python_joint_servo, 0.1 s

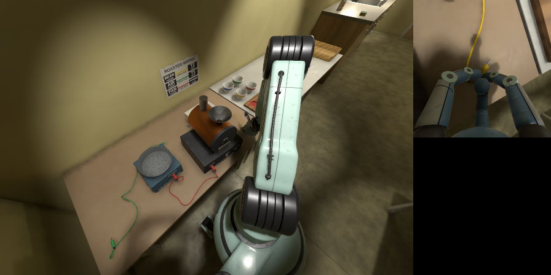R joints 58 46 122 153 25 -68, 264 -433 33, 35 -36 -86, -76 -65 -3, 10, tips 0 -9 141, 0 9 143, 18 -10 95. Torso joints 281. Base. Camera 25 160 772, 42 -40 -82, -68 -73 0
arm.servo_j([1.006, 0.807, 2.131, 2.675, 0.436, -1.190])
arm.gripper.move(0.010)
arm.move_thumb(0.000, -0.009, 0.141)
arm.move_index(0.000, 0.009, 0.143)
arm.move_middle(0.018, -0.010, 0.095)
torso.move(0.281)
base.move(0.000, 0.000, 0.000)

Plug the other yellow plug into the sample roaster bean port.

arm.servo_j([1.020, 0.831, 2.124, 2.620, 0.470, -1.322])
arm.gripper.move(0.000)
arm.move_thumb(0.000, 0.002, 0.134)
arm.move_index(-0.004, -0.006, 0.136)
arm.move_middle(0.018, -0.011, 0.095)
